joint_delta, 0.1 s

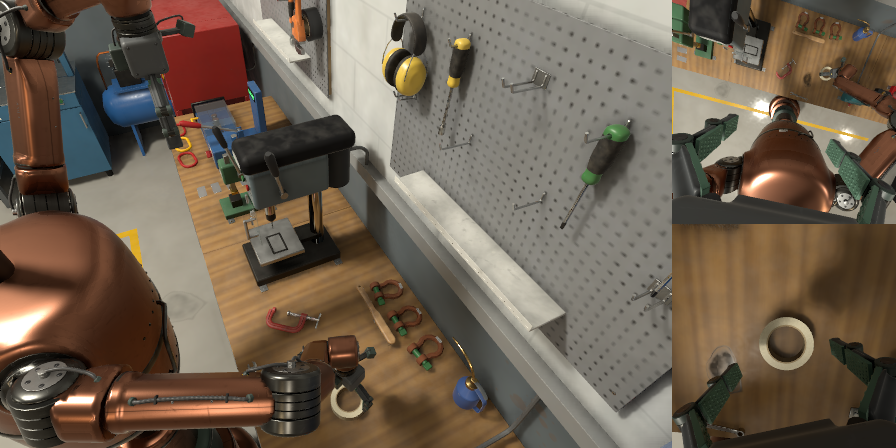R joints 81 41 -122 90 85 -36 -131, 584 -213 989, 6 3 -100, 36 -93 -1, 138. L joints 162 55 -122 78 -27 108 -137, 341 98 1783, 0 0 -100, 0 -100 0, 138. Torso joints 709. Camera 348 -674 2211, 29 65 -71, 91 -42 -1

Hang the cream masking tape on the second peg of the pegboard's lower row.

R482470515444569462462500 L500501500502500499501500
